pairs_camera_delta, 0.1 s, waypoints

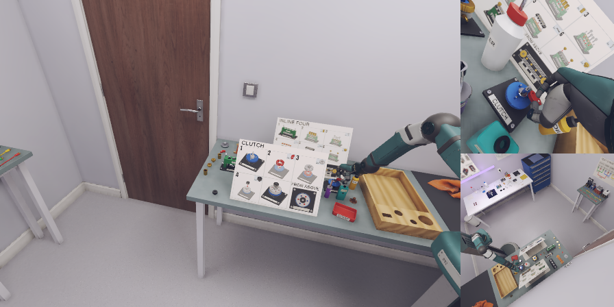R 594 145 1311, -6 78 62, -8 -62 78, 4, tips 17 31 107, 19 55 109, 6 46 63. Base. Camera 859, 6 -83 -55

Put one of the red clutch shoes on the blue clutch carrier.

position x=+1 y=+0 z=-2 grip=-4 thumb thumb_x=+0 thumb_y=+4 thumb_z=-4 index index_x=+2 index_y=-11 index_z=-7 middle middle_x=+0 middle_y=-1 middle_z=+1 | base forward=+0 left=+0 turn_left=+0.0
